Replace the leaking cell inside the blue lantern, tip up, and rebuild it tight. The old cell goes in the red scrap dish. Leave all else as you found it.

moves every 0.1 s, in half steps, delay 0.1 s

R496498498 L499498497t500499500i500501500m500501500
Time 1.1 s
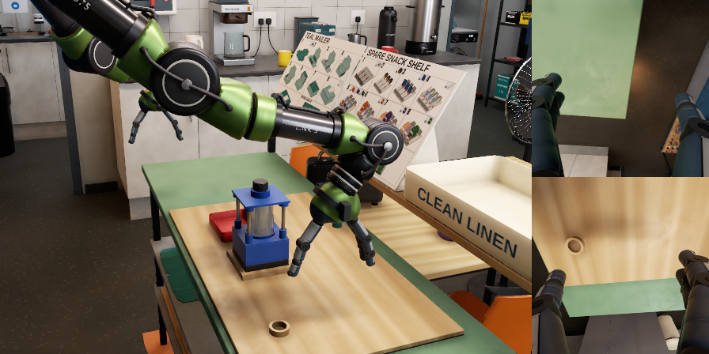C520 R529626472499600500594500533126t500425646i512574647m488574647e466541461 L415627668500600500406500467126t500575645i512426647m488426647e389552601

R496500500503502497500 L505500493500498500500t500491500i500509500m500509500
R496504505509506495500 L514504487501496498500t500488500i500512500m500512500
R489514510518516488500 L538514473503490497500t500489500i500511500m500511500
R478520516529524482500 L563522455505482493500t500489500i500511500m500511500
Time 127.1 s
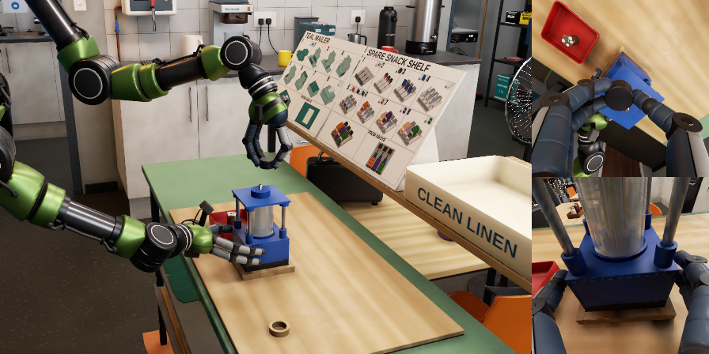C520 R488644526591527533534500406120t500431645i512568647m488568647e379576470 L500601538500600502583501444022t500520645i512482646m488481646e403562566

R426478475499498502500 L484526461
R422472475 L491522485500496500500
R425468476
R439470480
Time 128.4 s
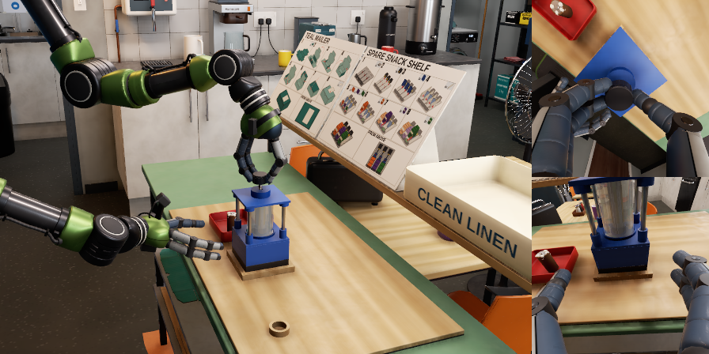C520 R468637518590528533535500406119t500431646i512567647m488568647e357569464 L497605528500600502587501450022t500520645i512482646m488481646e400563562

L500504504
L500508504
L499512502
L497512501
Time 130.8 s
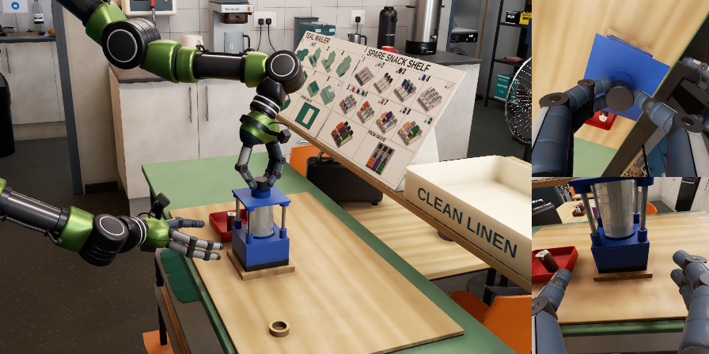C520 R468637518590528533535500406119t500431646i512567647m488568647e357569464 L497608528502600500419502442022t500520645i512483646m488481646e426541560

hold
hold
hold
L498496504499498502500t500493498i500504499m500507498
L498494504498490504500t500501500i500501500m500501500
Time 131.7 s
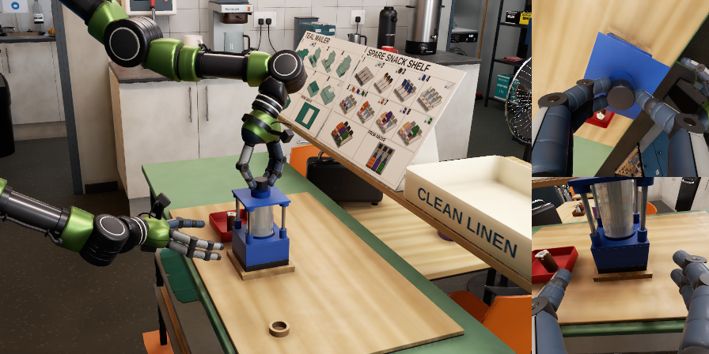C520 R468637518590528533535500406119t500431646i512567647m488568647e357569464 L497608528500600500427500432027t500523645i512481646m488480646e426541560

L497498501500384500500t500502499
L497498501498380499500
L496498500498378499500t500501500i500498500m500499500
L496498500498378499500i500498500m500498500
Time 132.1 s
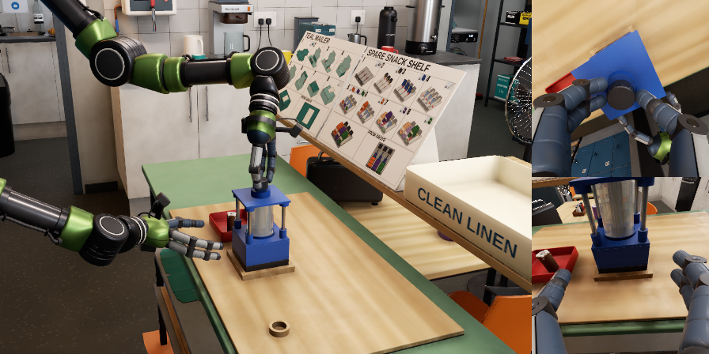C520 R468637518590528533535500406119t500431646i512567647m488568647e357569464 L497608529500600501482501402032t500526645i512477646m488476646e416552564

L496498500498378499500i500498501
L496498500499378497500
L496498498499378497500t500501500
L498498499499386497500i500499500
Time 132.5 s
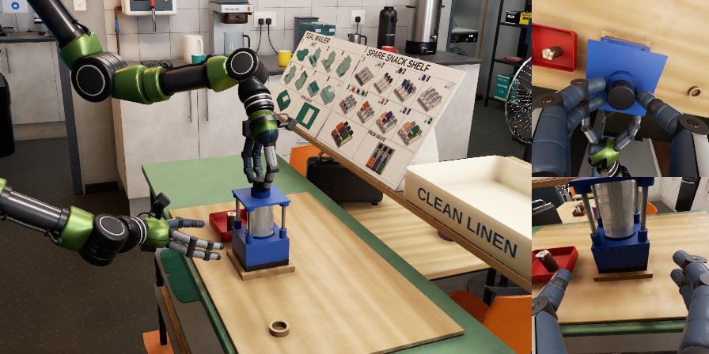C520 R468637518590528533535500406119t500431646i512567647m488568647e357569464 L497608529499600501552501415035t500527645i512475647m488475646e405561565

L501498498499418497500
hold
hold
hold
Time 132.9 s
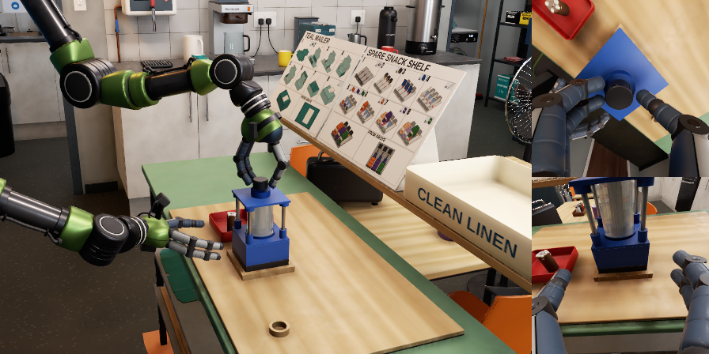C520 R468637518590528533535500406119t500431646i512567647m488568647e357569464 L497608529500600500588500452036t500527645i512474647m488474646e400563563

hold
hold
L495498502t500496500i500505500m500504500
L495498502500502500500
L496498500500504500500t500496500i500505500m500504500
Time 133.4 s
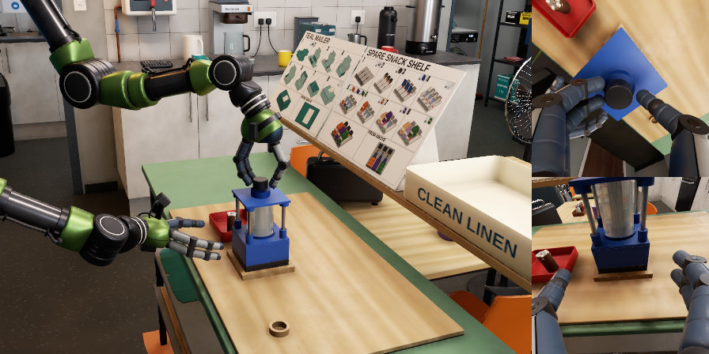C520 R468637518590528533535500406119t500431646i512567647m488568647e357569464 L497608529500600500589500454035t500527645i512475647m488475646e400563563

L497498501500510500500t500496500i500504500m500504500
L497498501500530500500i500503499m500502499
L497500501500556500500t500493498i500506498m500505499
L496500500500586500500t500487495i500509496m500509497
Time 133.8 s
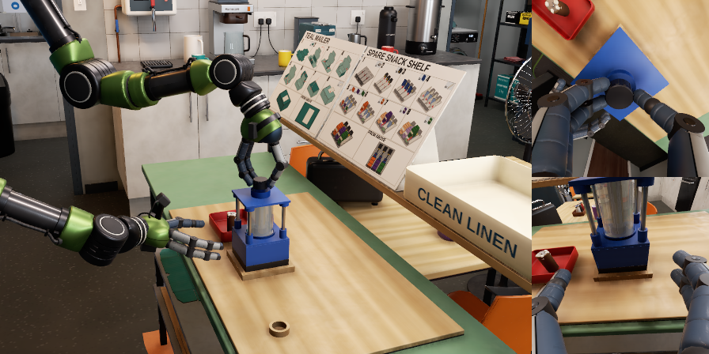C520 R468637518590528533535500406119t500431646i512567647m488568647e357569464 L497608529500600500585500448026t500523645i512480647m488479646e400563563

L496500500500608500500t500486495i500510497m500509497
L497498501500620500500t500486495i500510497m500510497
L497498501498624499500
L497498503497626501500i500510497
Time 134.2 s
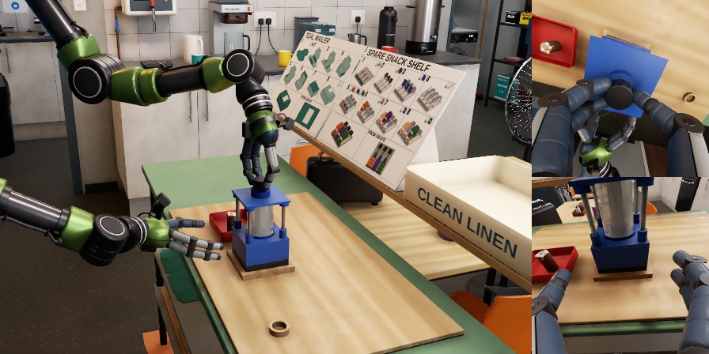C520 R468637518590528533535500406119t500431646i512567647m488568647e357569464 L497608528500600501544501410023t500521645i512481646m488481645e405560565

L497498503497628501500
L497498503499628502500
L497498503499626502500
L497498503499626502500
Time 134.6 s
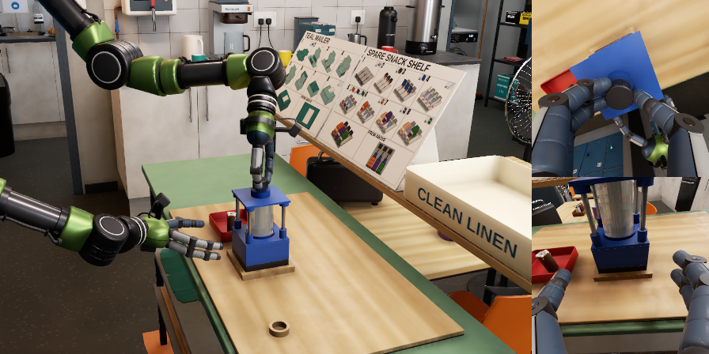C520 R468637518590528533535500406119t500431646i512567647m488568647e357569464 L497608528501600501471501404023t500521645i512482646m488482646e417551564

L497496503501620503500
L495496502501586503500
hold
hold
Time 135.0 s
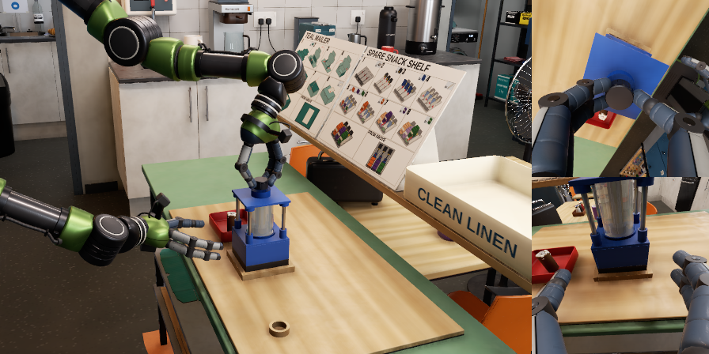C520 R468637518590528533535500406119t500431646i512567647m488568647e357569464 L497608528501600500418500443023t500521645i512481646m488481646e428538559

hold
hold
hold
L498498504500498500500t500493498i500505499m500505499
L498498504500490500500t500501500i500501500m500501500
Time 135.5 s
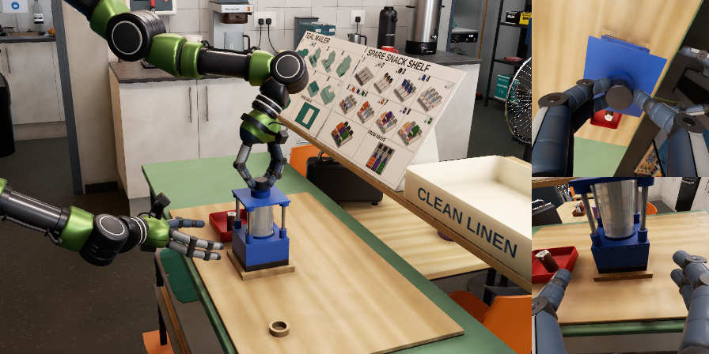C520 R468637518590528533535500406119t500431646i512567647m488568647e357569464 L496608528500600500414500449023t500521645i512481646m488481646e429536558

L498498504500468500500t500502500i500499500m500499500
L497498501500442500500t500502500i500497500m500497500
L497498501498414499500t500502500i500496500m500496500
L497498501498392499500
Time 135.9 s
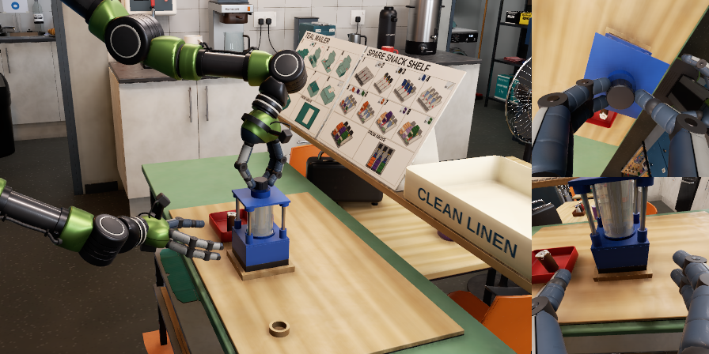C520 R468637518590528533535500406119t500431646i512567647m488568647e357569464 L497608529500600501423500436027t500524645i512480646m488480646e427539560

L495498502498380499500
L496498500498376499500i500498500m500498500
L496498500498374499500i500497500m500498500
L496498500498374499500
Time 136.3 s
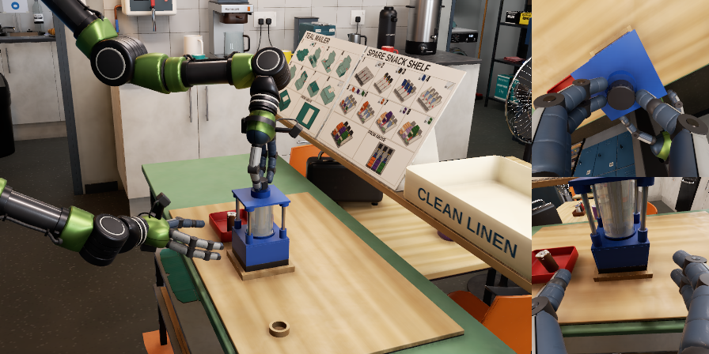C520 R468637518590528533535500406119t500431646i512567647m488568647e357569464 L497608529500600501479501402032t500526645i512477646m488477646e416552564

L496498500498374499500t500501500
L496498498498376499500m500499500
L498498499499376497500
L498498499499382497500
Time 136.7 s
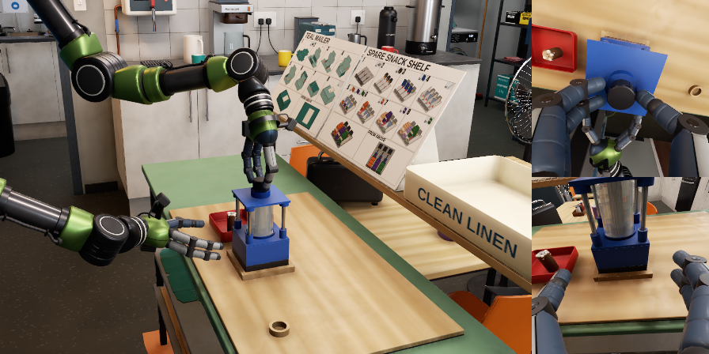C520 R468637518590528533535500406119t500431646i512567647m488568647e357569464 L497608529499600501551501414035t500526645i512475646m488475646e405561565

L498498499499416497500
L498498499499456497500
L498500499501484498500
hold
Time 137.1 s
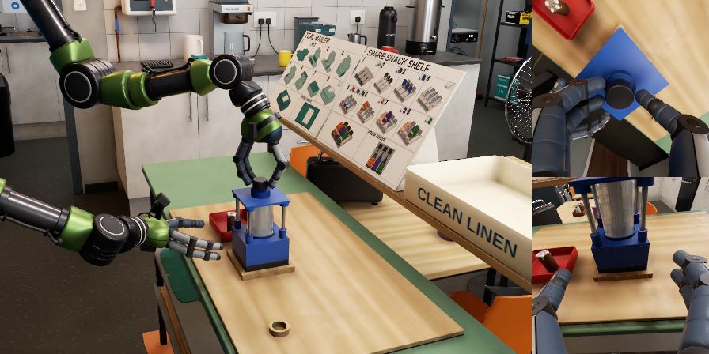C520 R468637518590528533535500406119t500431646i512567647m488568647e357569464 L497608529500600500588500452035t500527645i512474646m488475646e400564563

hold
hold
Lt500496500i500504500m500504500
L496498500500502500500
L497498501500504500500t500496500i500504500m500504500
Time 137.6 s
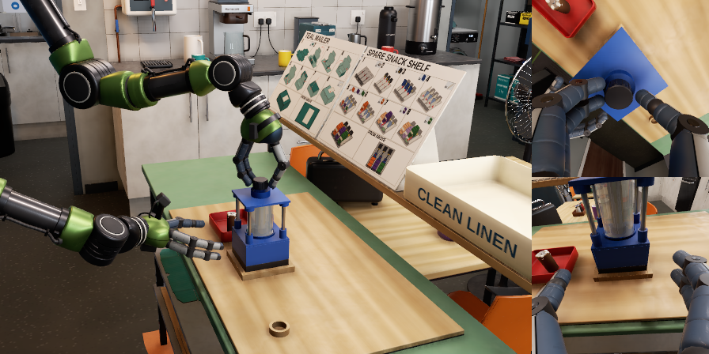C520 R468637518590528533535500406119t500431646i512567647m488568647e357569464 L497608528501600500589500454034t500526645i512475646m488475646e400564563

L497498501500510500500t500501500i500499500m500499500
L497498501500532500500t500496499i500503499m500503499
L497498501500558500500t500491497i500507498m500507498
L497500501500586500500t500485495i500511497m500511497
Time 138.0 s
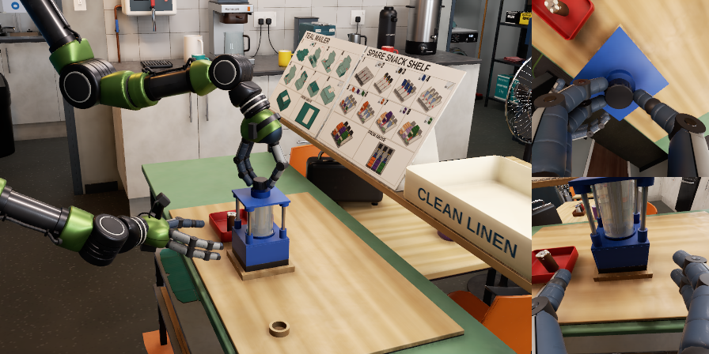C520 R468637518590528533535500406119t500431646i512567647m488568647e357569464 L497608528500600500585500448028t500523645i512478646m488478646e400563563

L497500501500606500500
L497498503500620500500i500509498m500510498
L497498503498624499500
L497496501497626501500
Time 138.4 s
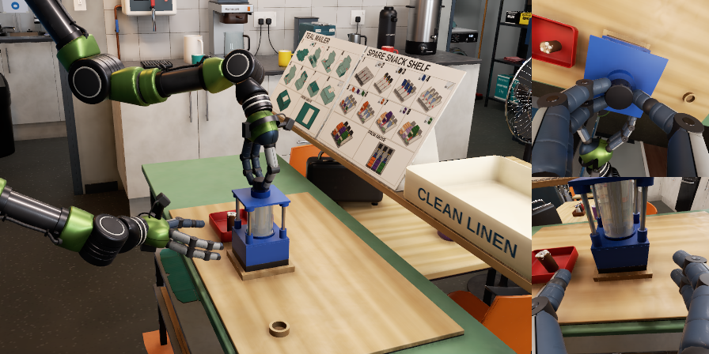C520 R468637518590528533535500406119t500431646i512567647m488568647e357569464 L497608528500600502544501410022t500520644i512481645m488481645e405560565

L497498501497626501500m500509497
L497498501499628502500
L497498503499628502500
L497498503499626502500
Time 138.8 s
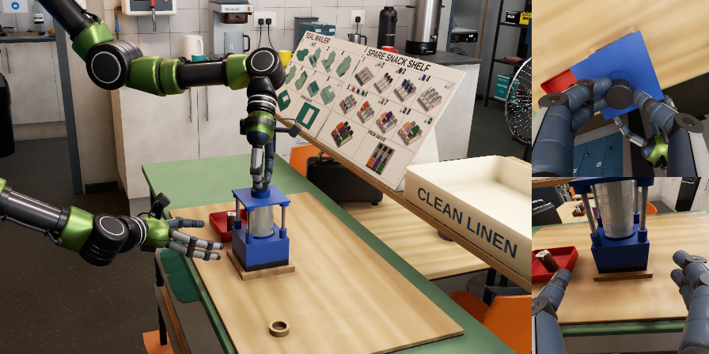C520 R468637518590528533535500406119t500431646i512567647m488568647e357569464 L497608528501600501472501404022t500520644i512482646m488481646e417551564

L497496503499620502500
L497496503498586504500
L496496500
hold
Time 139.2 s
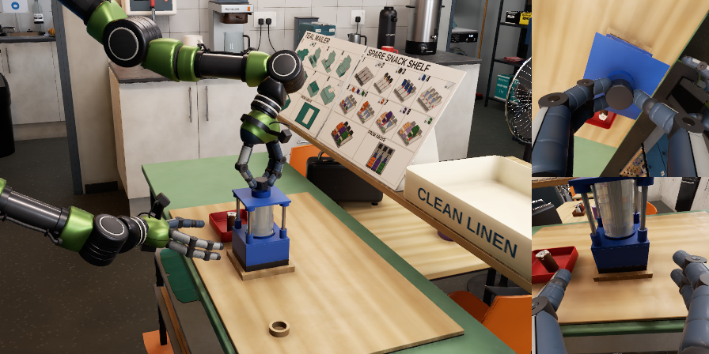C520 R468637518590528533535500406119t500431646i512567647m488568647e357569464 L497608528501600500418501443022t500520644i512482646m488481646e428538559

hold
hold
hold
hold
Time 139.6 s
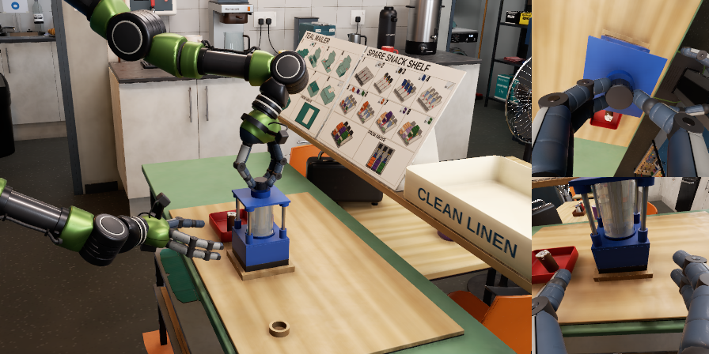C520 R468637518590528533535500406119t500431646i512567647m488568647e357569464 L496608528500600500414500449022t500520644i512482646m488481646e429536558

L497496501500496500500t500490497i500506498m500507498
L497496501500490500500t500497499i500502499m500502499
L499498502500468500500t500501500i500499500m500499500
L499498502500442500500t500502500i500498500m500498500
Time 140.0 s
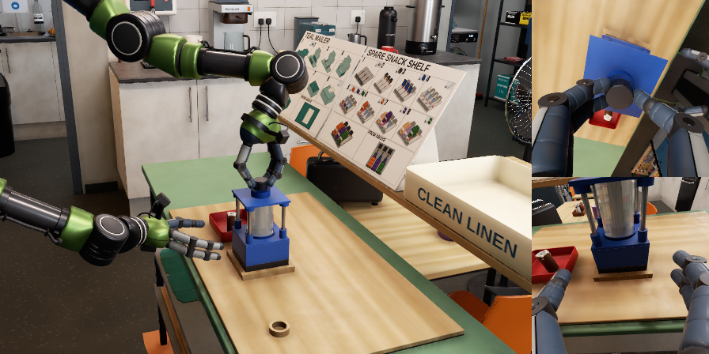C520 R468637518590528533535500406119t500431646i512567647m488568647e357569464 L497608528500600500416500446024t500522645i512481646m488480646e429537559

L497498501500414500500t500502500i500496500m500497500
L497498503500394500500t500502500m500497500
L495498502498382499500
L495498502498376499500
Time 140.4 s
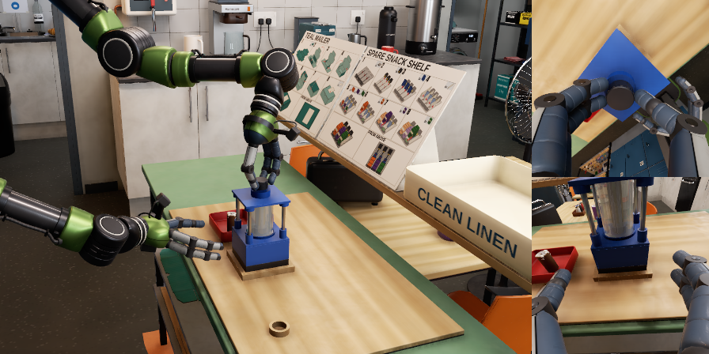C520 R468637518590528533535500406119t500431646i512567647m488568647e357569464 L497608528500600501453501412030t500525645i512478646m488477646e422545562

L496500500498374499500i500498500m500498500
L496498500498374499500t500501500i500498500
L496498498498374499500i500497500
L498498499499374497500i500498501m500499501
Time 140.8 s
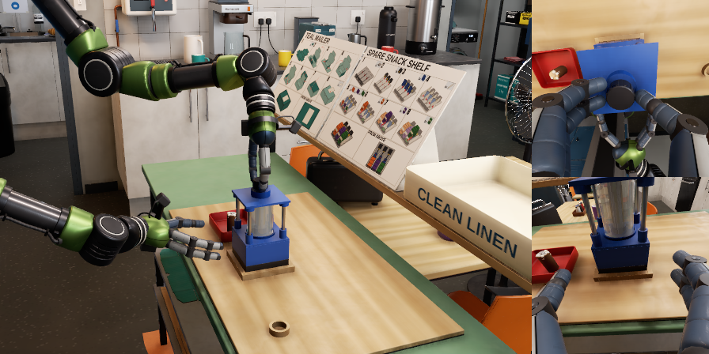C520 R468637518590528533535500406119t500431646i512567647m488568647e357569464 L497608529499600501525501403033t500525645i512476646m488476646e410557565

L498500499499374497500t500501501
L498498499499382497500
L498498499499416497500m500499500
hold
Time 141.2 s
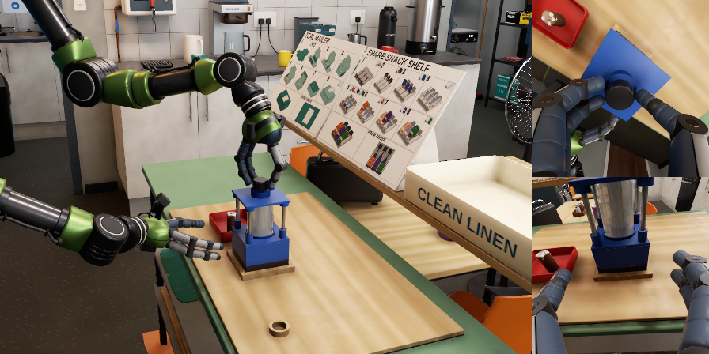C520 R468637518590528533535500406119t500431646i512567647m488568647e357569464 L497608529499600500582501443036t500527646i512474647m488475647e401563564

L496500500501484498500
hold
L497498501
hold
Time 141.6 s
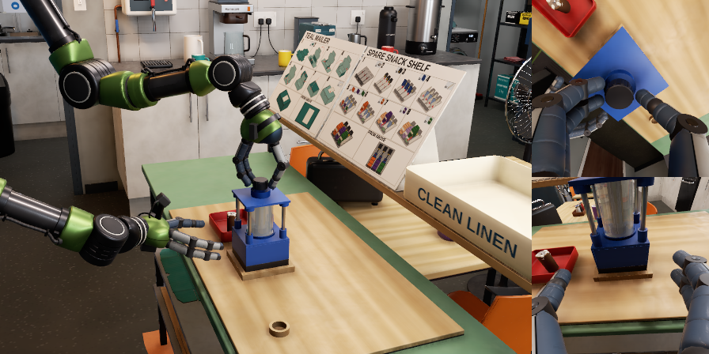C520 R468637518590528533535500406119t500431646i512567647m488568647e357569464 L497608528500600500589500454036t500527646i512474647m488474647e400564563

Lt500494500i500505500m500505500
L497498501500502500500
L497500501500504500500i500505500m500505500
L497500501500506500500t500497499i500502500m500502500
L497500501500520500500t500493497i500504498m500504498
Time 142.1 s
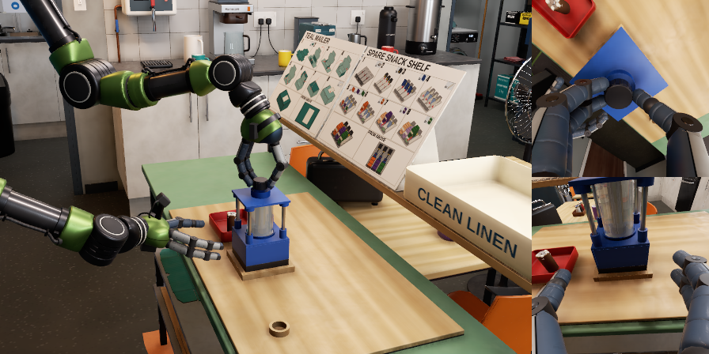C520 R468637518590528533535500406119t500431646i512567647m488568647e357569464 L497608528500600500588500453026t500522646i512479647m488478647e400564563

L496498500500542500500t500490496i500507498m500507498
L495498502500572500500
L495498502500598500500t500490497i500507498m500507498
L497498503500614500500t500488496i500508498m500508498
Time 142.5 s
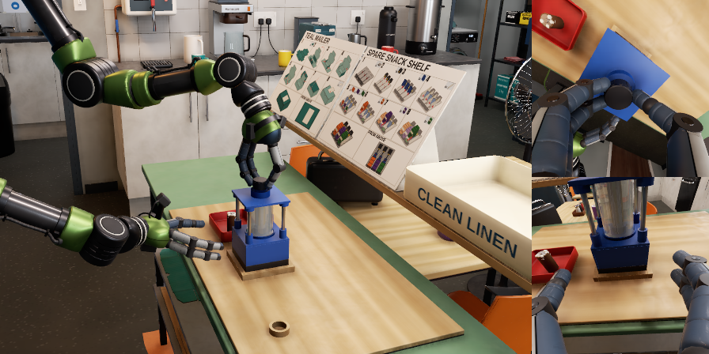C520 R468637518590528533535500406119t500431646i512567647m488568647e357569464 L497608528500600501572501430023t500520645i512481646m488480646e401563564

L497498501498622499500t500486495i500509497m500509497
L497498503497626501500
L497498503497628501500
L497498503499628502500
